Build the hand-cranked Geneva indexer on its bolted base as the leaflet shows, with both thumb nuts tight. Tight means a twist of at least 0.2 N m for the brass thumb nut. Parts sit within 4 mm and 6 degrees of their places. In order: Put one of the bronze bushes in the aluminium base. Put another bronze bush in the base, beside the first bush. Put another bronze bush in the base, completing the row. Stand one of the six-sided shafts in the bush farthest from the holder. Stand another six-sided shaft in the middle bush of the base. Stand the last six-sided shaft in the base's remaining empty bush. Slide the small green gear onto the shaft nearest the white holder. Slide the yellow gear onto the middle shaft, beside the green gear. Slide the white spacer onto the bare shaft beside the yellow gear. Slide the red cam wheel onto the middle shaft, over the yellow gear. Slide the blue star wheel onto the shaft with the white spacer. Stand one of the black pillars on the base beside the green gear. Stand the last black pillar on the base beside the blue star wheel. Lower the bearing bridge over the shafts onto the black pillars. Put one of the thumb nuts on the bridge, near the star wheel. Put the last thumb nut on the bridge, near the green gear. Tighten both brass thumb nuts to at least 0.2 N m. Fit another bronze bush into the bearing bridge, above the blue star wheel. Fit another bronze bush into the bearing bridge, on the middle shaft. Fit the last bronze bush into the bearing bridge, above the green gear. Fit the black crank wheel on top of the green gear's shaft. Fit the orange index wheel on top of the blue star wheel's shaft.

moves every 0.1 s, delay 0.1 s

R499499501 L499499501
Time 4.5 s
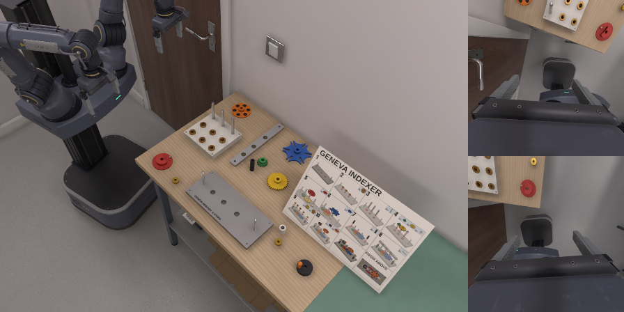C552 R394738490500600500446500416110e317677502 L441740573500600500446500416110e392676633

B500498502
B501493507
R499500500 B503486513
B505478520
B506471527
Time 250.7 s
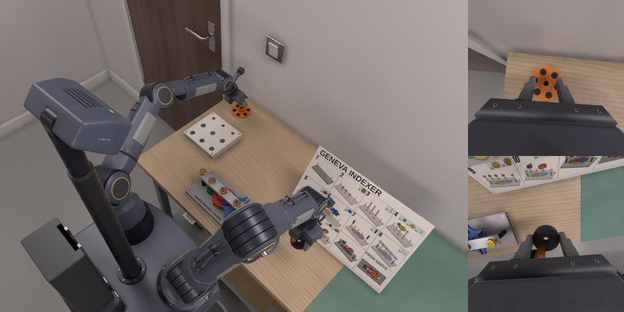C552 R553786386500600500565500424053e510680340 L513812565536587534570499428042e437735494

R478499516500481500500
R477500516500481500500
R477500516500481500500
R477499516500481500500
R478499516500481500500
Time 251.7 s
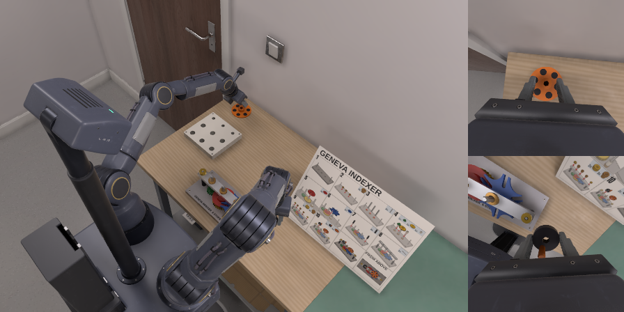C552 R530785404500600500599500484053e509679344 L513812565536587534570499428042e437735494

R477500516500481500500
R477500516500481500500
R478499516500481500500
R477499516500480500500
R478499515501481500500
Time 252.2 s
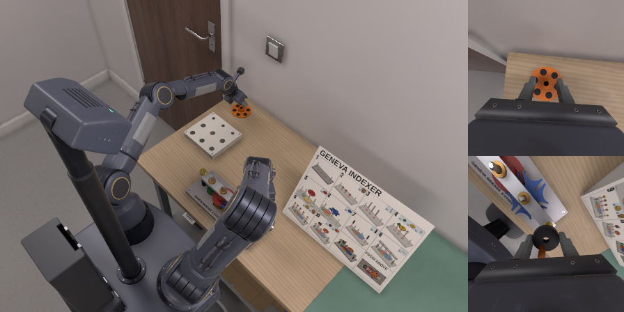C552 R519785413500600500598500519053e510680350 L513812565536587534570499428042e437735494

R478500515501481501500
R478499516500481501500
R477499517500480500500
R477499516500480500500
R477500515500481500500
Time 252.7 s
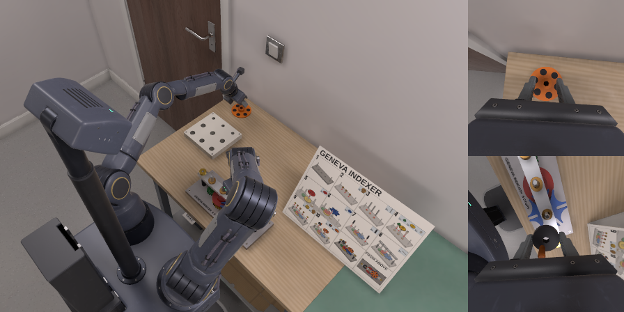C552 R507785422500600500585500552053e511681358 L513812565536587534570499428042e437735494

R478500516501481500500
R478499516501481500500
R478499515500481500500e504507519
R477499515500481500500
R478500516500481500500
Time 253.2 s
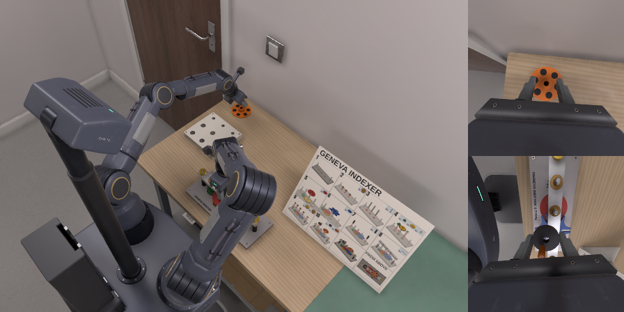C552 R496785431500600500562500578053e512683367 L513812565536587534570499428042e437735494

R477499516501480500500
R478499516501481500500
R477499515500481500500
R478500515500481500500
R479501515501481500500
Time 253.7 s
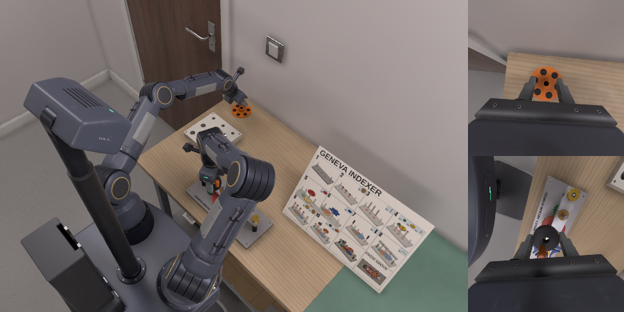C552 R485785439500600500532500595053e511687377 L512812565536587534570499428042e437735494

R481503514501483500500
R488507508500490500500
R495511502
R500508499
R500503498
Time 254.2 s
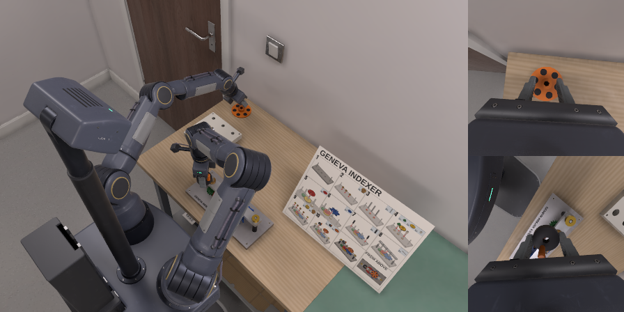C552 R477788445500600500509500600053e510691386 L512812565536587534570499428042e437735494

hold
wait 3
R501500498
hold
hold
hold
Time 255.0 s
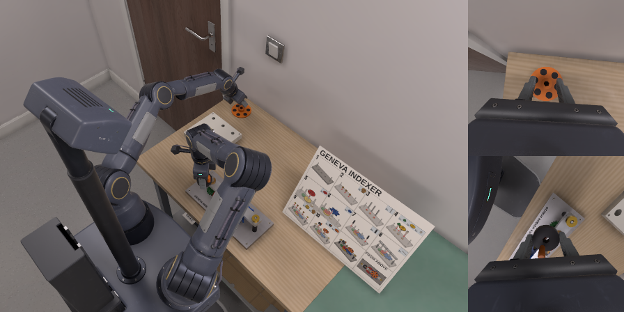C552 R477789445500600500510500600053e510691386 L512812565536587534570499428042e437735494

hold
R500499499
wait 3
R509500509
R516501519
R516503519
R510506511
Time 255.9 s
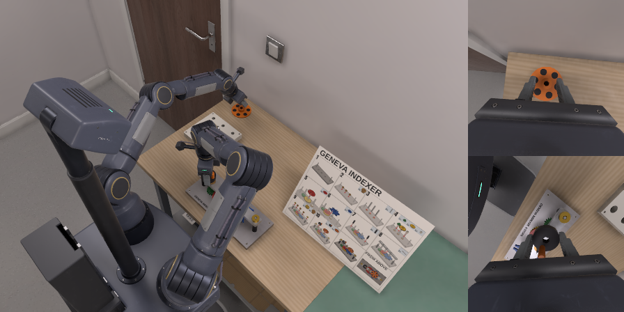C552 R482790450500600500510500600053e511693388 L512812565536587534570499428042e437735494

R504507504
R501508501
R500509499
R500509498
R500505499
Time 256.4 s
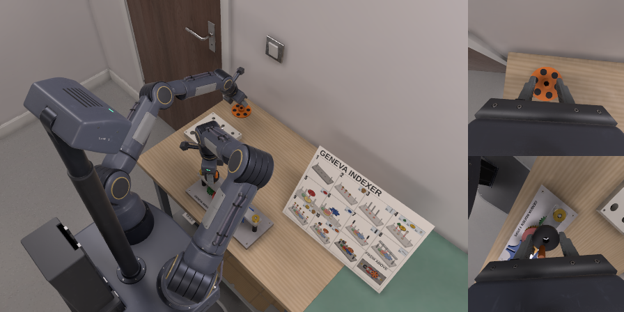C552 R483794452500600500509500600053e512696391 L512812565536587534570499428042e437735494

hold
hold
hold
R500504499
R500508498
R500509498
